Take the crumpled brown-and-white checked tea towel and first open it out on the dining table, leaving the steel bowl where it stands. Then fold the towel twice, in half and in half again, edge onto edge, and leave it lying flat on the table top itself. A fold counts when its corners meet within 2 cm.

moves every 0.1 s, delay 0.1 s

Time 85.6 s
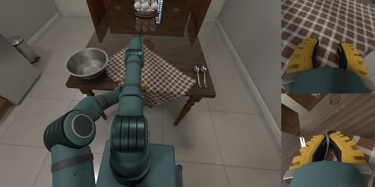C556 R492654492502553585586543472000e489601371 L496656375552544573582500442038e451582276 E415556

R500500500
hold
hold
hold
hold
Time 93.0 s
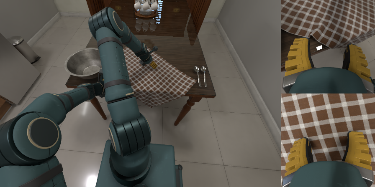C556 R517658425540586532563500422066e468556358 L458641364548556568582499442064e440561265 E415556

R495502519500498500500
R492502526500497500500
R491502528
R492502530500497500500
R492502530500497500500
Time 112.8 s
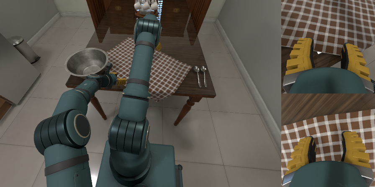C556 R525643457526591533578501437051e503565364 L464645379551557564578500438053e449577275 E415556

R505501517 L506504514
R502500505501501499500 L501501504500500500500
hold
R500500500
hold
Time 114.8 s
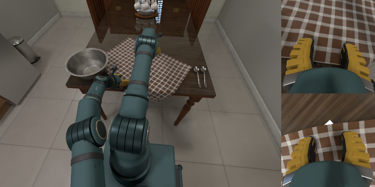C556 R527658464529589535577500437051e503583369 L467657387552557563577500437053e454597278 E415556

R500504500500500500490 L500503501500500500490
R500504500500500500490 L500503500500500500490
R500504500500500500490 L500503500499500500490
R500504500499500500490 L500503500499500500490
R499504500499500500490 L500503500500500500490
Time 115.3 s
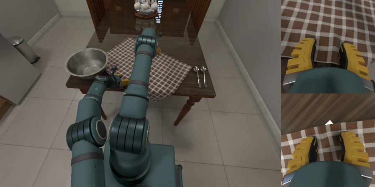C556 R528658464529589536577500437043e503583369 L467657387552557564577500437045e455598279 E415556

R499504500500500500490 L500503500500500500490
R500504500500500500490 L500503500499500500490
R500505500499500500490 L500504500499500500490
R500505500499500501490 L500504499499500500490
R499504500500500501490 L501504499500500500490
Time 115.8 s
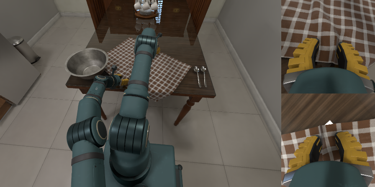C556 R527658464529589535577500437027e503583369 L467657387552557564578500437037e455598279 E415556

R500504500500500500490 L501504500500501500490
R499504500499500500490
R499504500499500500491 L500504500499500500490
R500504500500500500494 L500503499499500500490
R500504500500500500495 L500504499499500500490
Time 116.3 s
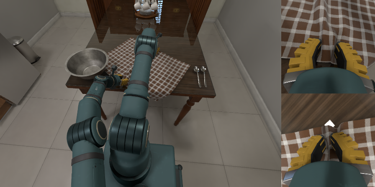C556 R527658464529589535577500437007e503583369 L467657387552557564577500437029e454598279 E415556

L500504500499500500490
L500504500499500501490
L500504500500500500491
L501504499500500500494
L501504499499500500494
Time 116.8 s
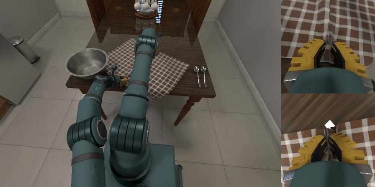C556 R527658464529589535577500437004e503583369 L467657387552557564577500437012e455598279 E415556

L500504500
hold
hold
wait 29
R500501501 L500501501500500500500
hold
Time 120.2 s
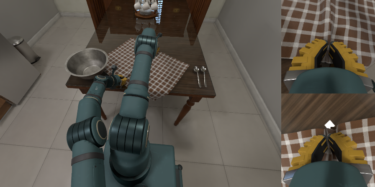C556 R527658464529589535577500437004e503583369 L467657387552557564577500437004e455598279 E415556

hold
hold
R500500500 L500500500
hold
hold
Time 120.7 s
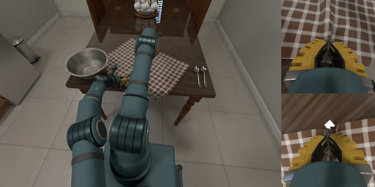C556 R527658463529589535577500437003e503583368 L467657387552557564577500437004e455598278 E415556

hold
hold
R500501500500500500504 L500500500500500500504
hold
R500500500500500500495 L500500500500500500495
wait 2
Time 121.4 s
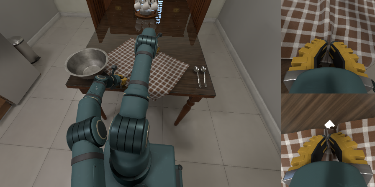C556 R527658463529589535577500437005e503583368 L467657387552557564577500437006e455598278 E415556

hold
hold
hold
hold
hold
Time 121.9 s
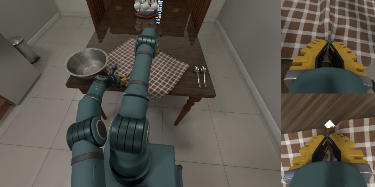C556 R527658463529589535577500437000e503583368 L467657387552557564577500437001e455598278 E415556

hold
hold
hold
hold
hold
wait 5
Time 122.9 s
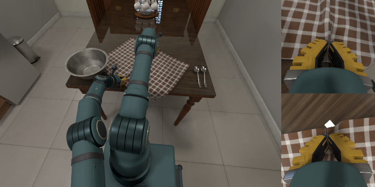C556 R527658463529589535577500437000e503583368 L467657387552557564577500437001e455598278 E415556

hold
hold
hold
hold
hold
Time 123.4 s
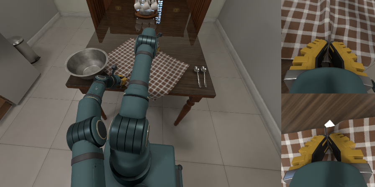C556 R527657463529589535577500437000e503583368 L467657387552557564577500437001e455598278 E415556

hold
hold
hold
hold
hold
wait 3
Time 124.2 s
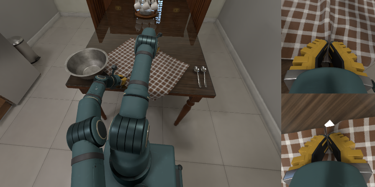C556 R527657463529589535577500437000e503583368 L467657387552557564577500437001e455598278 E415556

hold
hold
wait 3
R501488497 L500487498
R502473494 L500472497
R503457492 L499458495
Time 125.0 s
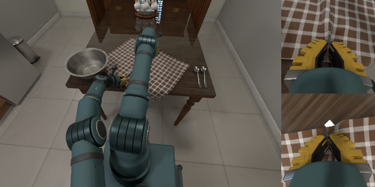C556 R528654462529589535577500437000e503577367 L467653386552557564577500437001e454591277 E415556

R503451490500501500500 L499454494
R504451488499502500500 L498452494
R505452484499503501500 L498453493500501500500
R506452481499504501500 L497453492500502500500
R507453478499504501500 L496454490500503500500
